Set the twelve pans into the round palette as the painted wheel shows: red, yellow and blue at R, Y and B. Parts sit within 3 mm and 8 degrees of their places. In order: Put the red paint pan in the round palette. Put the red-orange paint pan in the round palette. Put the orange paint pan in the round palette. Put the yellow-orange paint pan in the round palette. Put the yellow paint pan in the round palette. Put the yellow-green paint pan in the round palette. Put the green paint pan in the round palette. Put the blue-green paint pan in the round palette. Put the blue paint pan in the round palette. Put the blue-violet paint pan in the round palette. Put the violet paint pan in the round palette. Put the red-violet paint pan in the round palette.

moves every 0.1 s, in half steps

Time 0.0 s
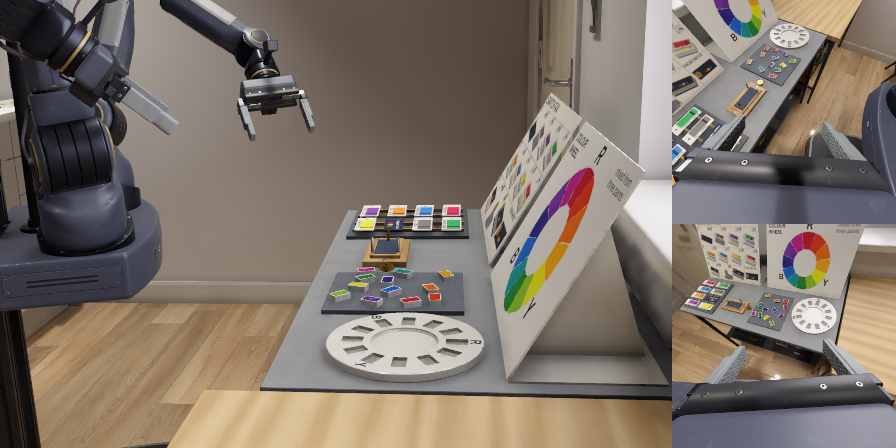C514 R443530521571566525528506404110e383464577 L472555652526568431405505468110e393470702

R498498501 L498498501
R500500500
R507500496496498498500
R518500492493496495500
R532498488487494494500
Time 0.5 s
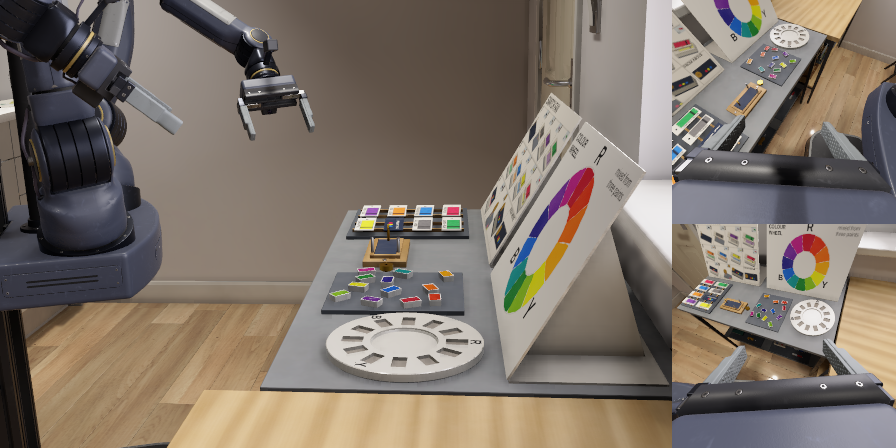C514 R445530521571566524530503405110e383464576 L472554652526568431405505469110e393470702

R548498486482490489500
R561498486479488487500
R574496485475488485500
R588494488470486480500
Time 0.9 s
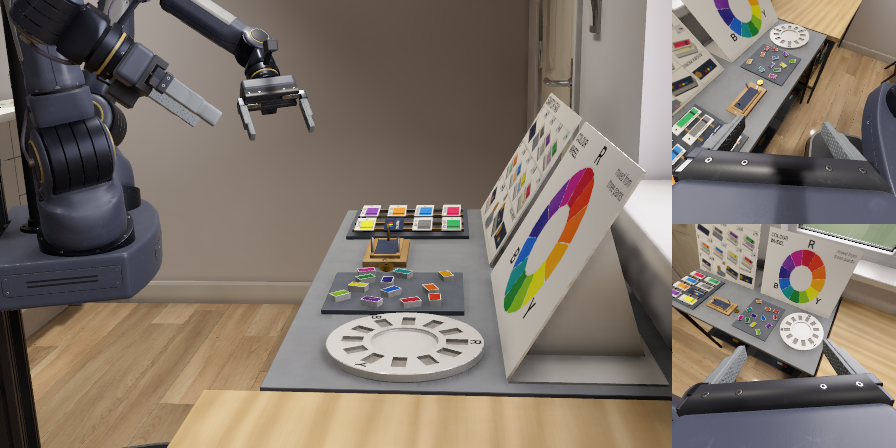C514 R459530518575563521537486408110e383464571 L472554652526568431405505469110e393470702

R601490495466486478500
R614484501465486476500
R620480511464486474500
R628476525463486475500
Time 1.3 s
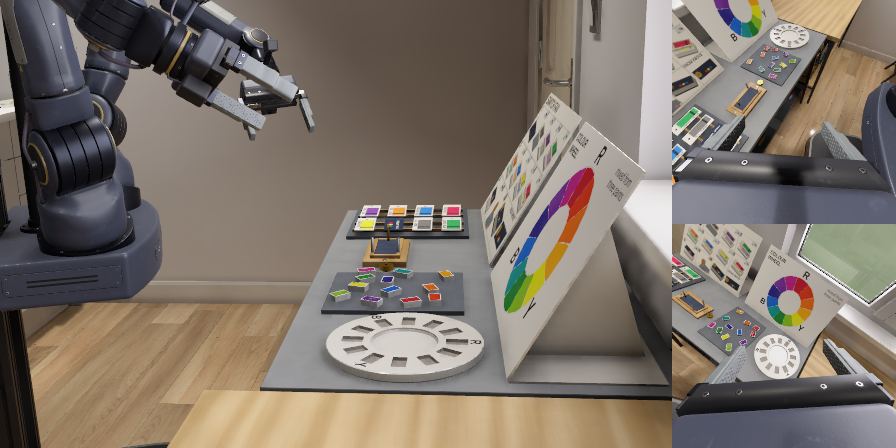C514 R483527518583553515542457420110e385465561 L472554652526568431405505469110e393470702

R627472540463488475500
R626470554464488474500
R622470570465490476500
R612470585466494481500
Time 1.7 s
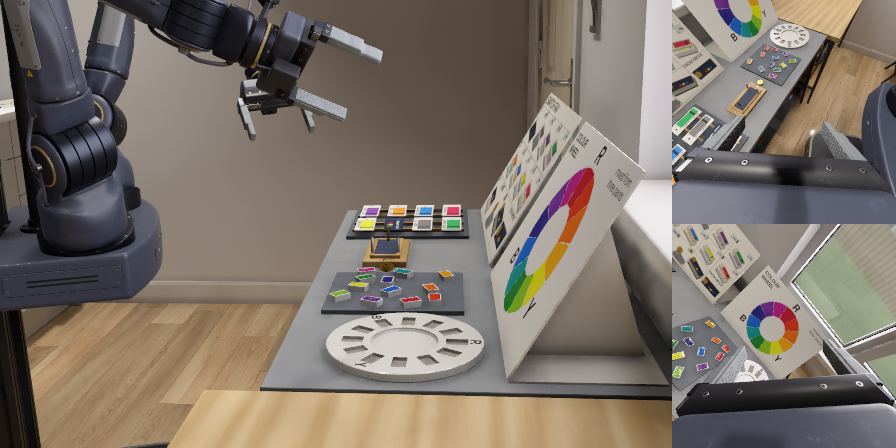C514 R511522529590541510539431439110e392467551 L472555652526568431405505468110e393470702

R600470601468494484500
R587474614470496488500
R571480614478502494500 L497500499
R554488605489508502500
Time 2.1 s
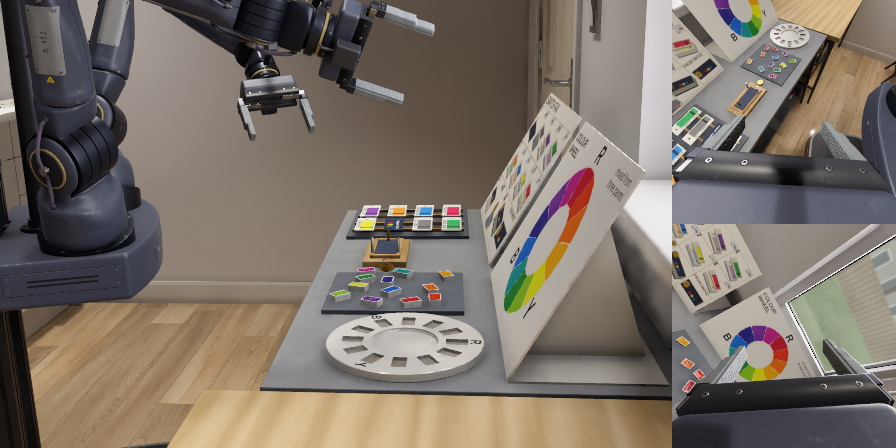C514 R531518553593535504533417456110e402470545 L472555652526568431405505468110e393470702

R537496587502514508500
R519512577513520515500
R504526567523524524500
R490540563527526531500
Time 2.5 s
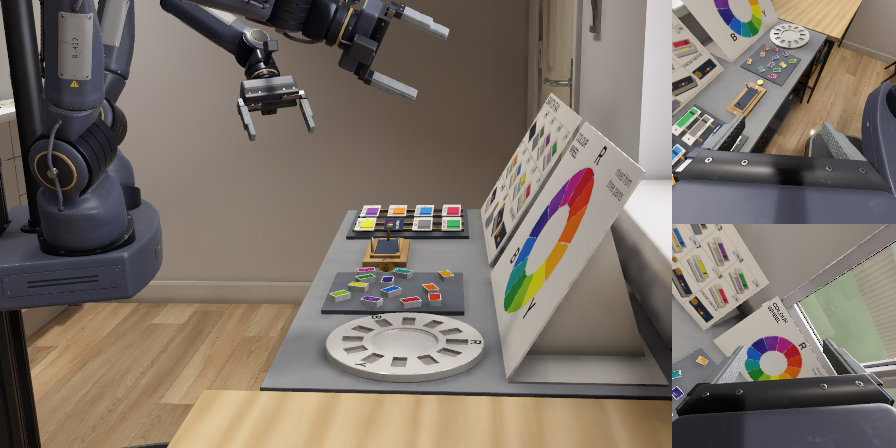C514 R536520570589546495536425445110e414472544 L472555652526568431405505469110e393470702

R477554560528526537500e552518498 L498498501
R465570551534528543500e552522493
R457586530539534547500e549522493
R458592503540538546500
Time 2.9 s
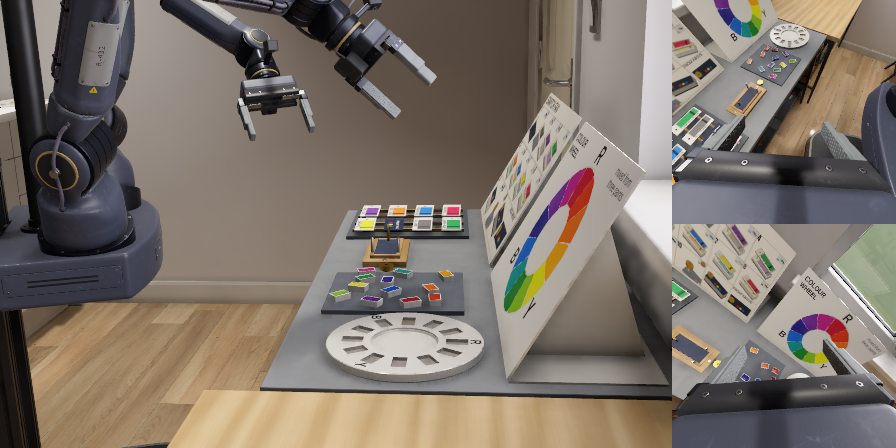C514 R529535580568573492540454421110e424476544 L472555652526568431405505469110e393470702

R464594482539542540500
R468590468539548535500
R473578465533546529500
R476564467527542523500e518514494
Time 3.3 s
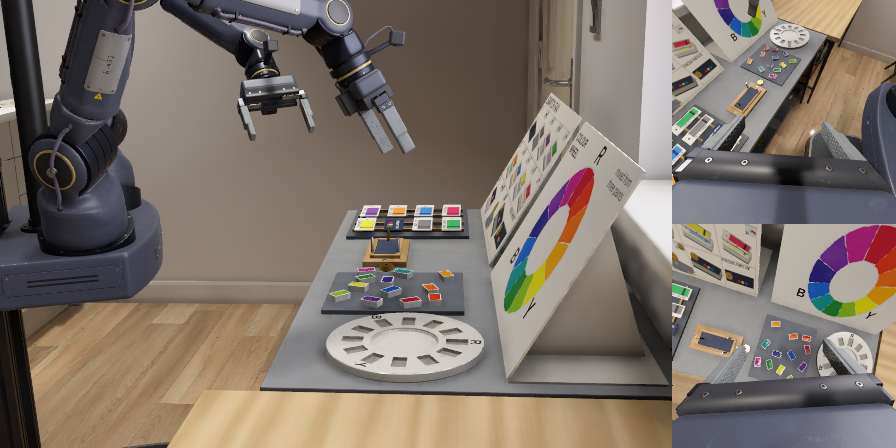C514 R523555575544590497518488402110e430480541 L472555652526568431405505469110e393470702

R482548473519532517500e512508497
R485534479514524513500
R492518486508516507500
R496506493
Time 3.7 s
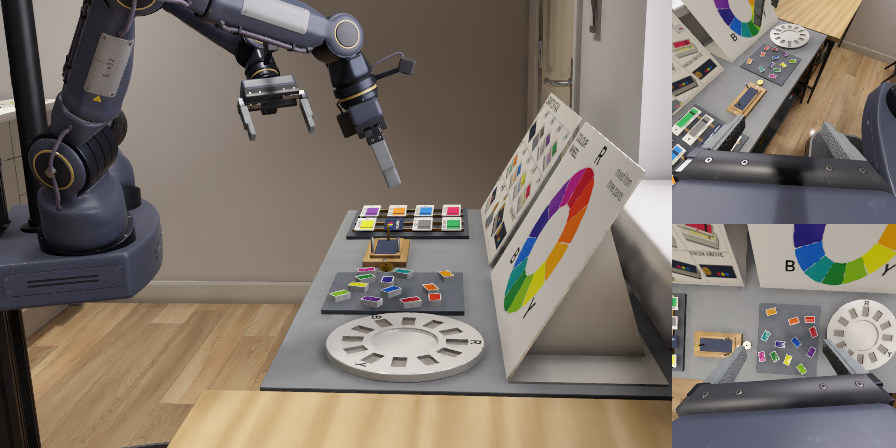C514 R520563570534594500499500400110e432482540 L472555652526568431405505469110e393470702

hold
hold
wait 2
R497498502
R497496502
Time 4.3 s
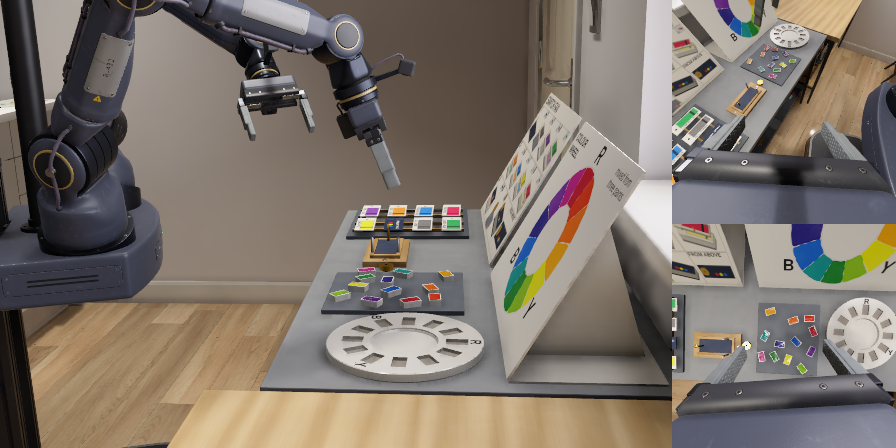C514 R520563570534594500498500400110e432482540 L472555652526568431405505469110e393470702

hold
hold
hold
R501516490500496500460
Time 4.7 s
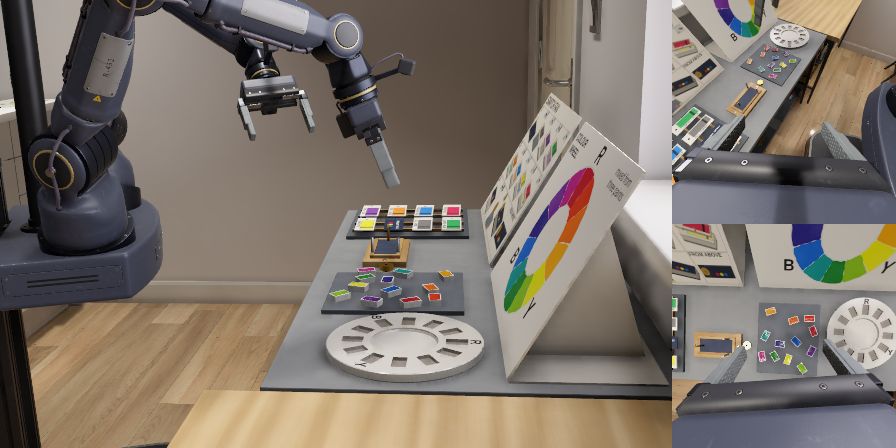C514 R520563570534594500499500400110e432482540 L472555652526568431405505469110e393470702

R503538477500492500460
R508562465500486500460
R510578457501482497460
R510586453501480497460
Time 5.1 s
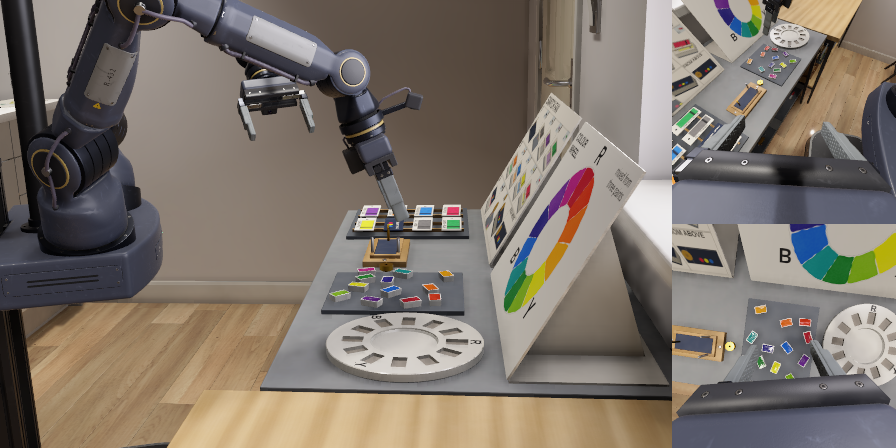C514 R522578562535594504510500401067e435486536 L472555652526568431405505469110e393470702

R510586453499480498460
R512584454499480498471
R511580455501482497500
R508566463501486497500
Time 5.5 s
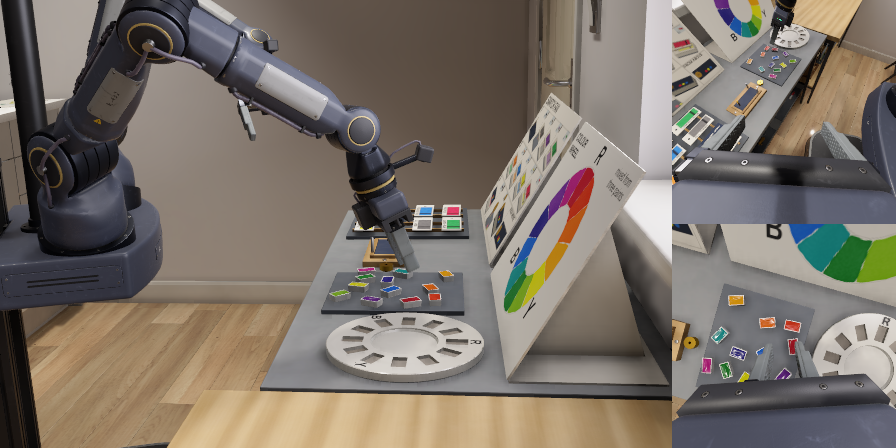C514 R525596552535593509524500403031e441497528 L472555652526568431405505469110e393470702

R505548472500490500500
R502524487500494500500
R498506497
hold
hold
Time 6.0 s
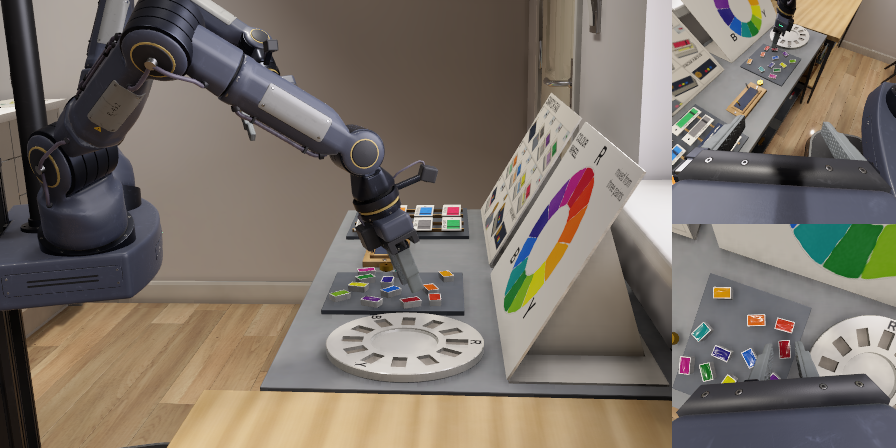C514 R526601549534593510528500404031e443503524 L472555652526568431405505469110e393470702

R498512501
R498524501
R498526501
R497518499
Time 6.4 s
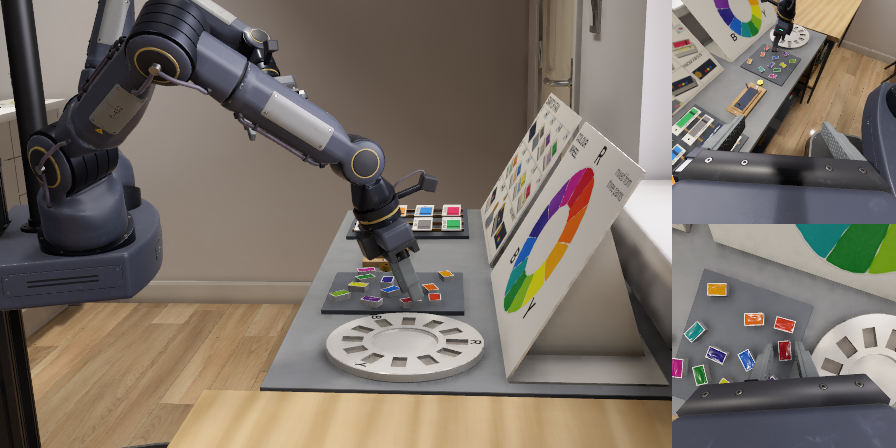C514 R526605549534593510528500404031e444505524 L472555652526568431405505469110e393470702

hold
hold
hold
R498498501499500498469
